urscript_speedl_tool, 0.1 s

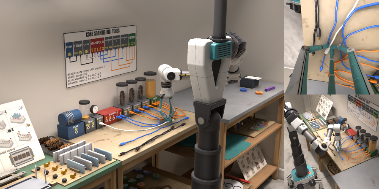R 153 754 2184, 7 100 5, -54 0 84, 5, tips 0 -17 200, 3 0 201, -5 4 201. Base. Camera 1634, 0 26 96, 100 0 0

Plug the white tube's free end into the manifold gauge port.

speedl(in_tool([0.138, -0.100, -0.070, -0.03, -0.10, -0.30]), a=5)
rq_move(248)
set_thumb([0.000, 0.000, 0.000])
set_index([0.000, 0.000, 0.000])
set_middle([0.000, 0.000, 0.000])
set_base([0.000, 0.000, 0.00])
